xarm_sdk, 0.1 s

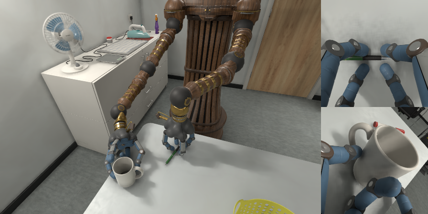R 1113 -112 39, 75 55 -35, 50 -83 -23, 75, tips 0 -42 179, 140 0 160, 0 52 181, 26 0 114. L 908 47 18, 0 0 -100, -85 -53 0, 36, tips 0 28 179, 28 0 179, 0 -28 179, -27 0 179. Camera 1411 181 647, -73 -32 -60, -37 93 -4
right.set_servo_cartesian([1112.7, -111.7, 38.9, -146.5, -64.9, 0.0])
right.set_gripper_position(326)
right.move_thumb(0.0, -42.1, 178.9)
right.move_index(140.4, 0.0, 160.3)
right.move_middle(0.1, 52.5, 181.2)
right.move_ring(25.9, 0.0, 113.6)
left.set_servo_cartesian([908.4, 47.2, 18.1, 179.9, 0.1, -57.9])
left.set_gripper_position(156)
left.move_thumb(0.0, 27.9, 178.8)
left.move_index(27.5, 0.2, 178.8)
left.move_middle(-0.2, -27.6, 178.8)
left.move_ring(-27.4, 0.4, 178.8)

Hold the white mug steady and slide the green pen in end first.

right.set_servo_cartesian([1113.1, -112.2, 38.1, -146.5, -64.9, 0.0])
right.set_gripper_position(261)
right.move_thumb(0.0, -40.1, 177.9)
right.move_index(140.1, 0.0, 160.0)
right.move_middle(0.0, 47.3, 180.9)
right.move_ring(26.0, 0.0, 113.7)
left.set_servo_cartesian([907.8, 47.4, 13.8, 179.7, 0.2, -57.8])
left.set_gripper_position(166)
left.move_thumb(0.0, 29.1, 179.5)
left.move_index(29.5, 0.0, 179.7)
left.move_middle(0.8, -29.0, 179.7)
left.move_ring(-27.6, 0.9, 178.9)
